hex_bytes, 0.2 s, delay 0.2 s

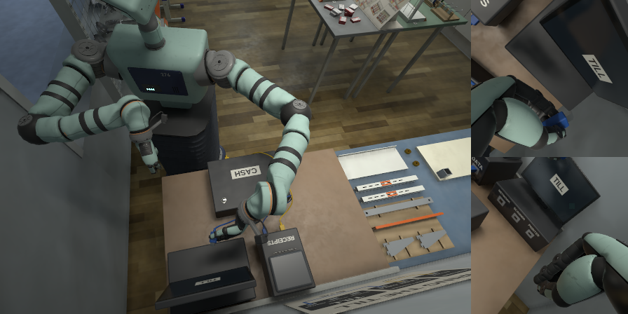R -248 683 345, 0 100 0, 26 0 -97, 0, tips 10 35 102, 18 40 105, 3 42 106. L -45 638 114, -92 25 -31, -24 -97 -6, 7, tips 12 -31 104, 17 -50 105, 4 -50 105. Base. Camera 926, 2 87 49, 100 -2 0

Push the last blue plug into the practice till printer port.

800800800800800800FFF80080080080080080080080080081F84A7F37FA7AB80FFFF800800800800800800800800800800800800
